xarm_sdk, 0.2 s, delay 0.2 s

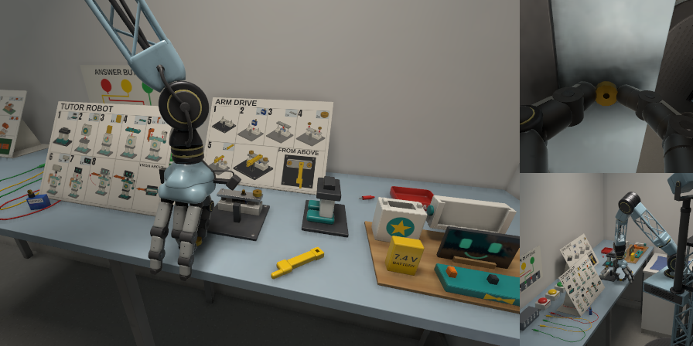R 533 -1 29, -6 -3 -100, -95 -30 7, 18, tips 0 -22 175, 30 94 176, 0 20 178, -30 94 177. Base. Camera 248 -341 369, 78 48 -41, 53 -85 0
arm.set_servo_cartesian([533.1, -1.1, 28.5, 176.2, -0.3, -72.3])
arm.set_gripper_position(103)
arm.move_thumb(0.0, -22.1, 175.3)
arm.move_index(30.3, 94.0, 175.9)
arm.move_middle(0.0, 19.7, 177.6)
arm.move_ring(-30.3, 94.1, 176.6)
base.move(0.0, 0.0, 0.0)

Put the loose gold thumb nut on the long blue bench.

arm.set_servo_cartesian([533.3, -0.8, 21.3, 176.4, -0.3, -72.3])
arm.set_gripper_position(18)
arm.move_thumb(0.0, -10.4, 171.6)
arm.move_middle(0.0, 1.8, 170.7)
arm.move_ring(-30.3, 94.0, 176.7)
